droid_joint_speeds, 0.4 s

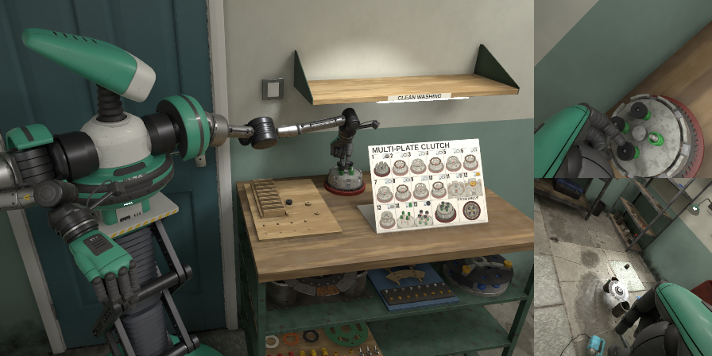R joints 112 71 -98 125 69 -63 48, 484 -204 278, 13 2 -99, 97 21 14, 5, tips 15 32 125, 16 61 126, 7 43 74, -10 40 66, -21 39 59. L joints 2 69 40 43 22 -97 83, 157 836 118, 15 -12 -98, 80 -56 19, 27, tips 14 -18 124, 14 -77 125, 7 -44 74, -10 -40 66, -22 -39 60. Torso joints 315. Base. Camera 1076 -390 801, -67 59 -44, 66 75 0

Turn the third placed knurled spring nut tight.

[0.00, 0.01, 0.00, 0.00, 0.00, 0.01, -0.01, 0.95, 0.000, 0.000, 0.000, 0.000, 0.000, 0.000, 0.000, 0.000, 0.000, 0.000, 0.000, 0.000, 0.000, 0.000, 0.000, 0.35, 0.06, -0.38, -0.14, 0.03, 0.02, 0.03, 0.72, 0.000, 0.000, 0.000, 0.005, 0.003, 0.002, 0.000, 0.000, 0.000, 0.000, 0.000, 0.000, 0.000, 0.000, 0.000, 0.000, 0.000, 0.000, 0.000]
